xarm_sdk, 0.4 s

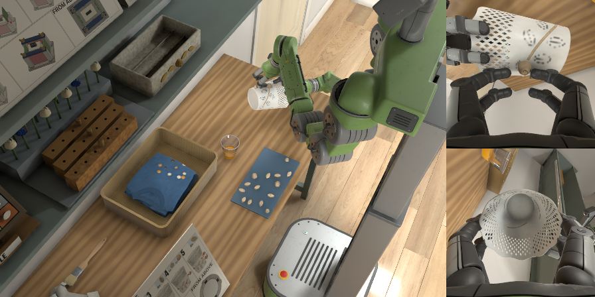R 437 -246 161, 57 81 14, -49 20 85, 112, tips 19 -65 147, 18 63 147, -18 64 147, -18 -62 147. L 484 -219 232, 27 -20 -94, 57 82 -1, 28, tips 18 22 131, 18 -22 131, -18 -22 130, -18 21 131. Base. Camera -22 1138 1606, 28 -55 -78, -87 -49 3
right.set_servo_cartesian([437.1, -246.0, 161.5, 80.6, 30.6, 139.9])
right.set_gripper_position(755)
right.move_thumb(18.8, -64.5, 147.0)
right.move_index(18.4, 63.5, 147.1)
right.move_middle(-18.4, 63.5, 147.0)
right.move_ring(-18.4, -62.5, 147.1)
left.set_servo_cartesian([483.6, -218.5, 231.7, -179.3, 20.0, 145.3])
left.set_gripper_position(189)
left.move_thumb(18.3, 21.8, 130.9)
left.move_index(18.4, -22.3, 130.9)
left.move_middle(-18.4, -21.7, 130.5)
left.move_ring(-18.4, 21.4, 130.7)
base.move(0.0, 0.0, 0.0)

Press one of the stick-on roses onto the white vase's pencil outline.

right.set_servo_cartesian([437.0, -246.1, 161.9, 80.4, 30.6, 139.8])
right.set_gripper_position(654)
right.move_thumb(18.3, -33.6, 150.0)
right.move_index(18.4, 21.5, 148.1)
right.move_middle(-17.4, 24.6, 148.0)
right.move_ring(-18.4, -27.5, 148.1)
left.set_servo_cartesian([481.5, -220.1, 231.9, -179.3, 19.9, 145.3])
left.set_gripper_position(192)
left.move_thumb(18.3, 21.8, 130.8)
left.move_index(18.4, -22.5, 130.3)
left.move_middle(-18.4, -21.7, 130.1)
left.move_ring(-18.4, 21.5, 130.8)
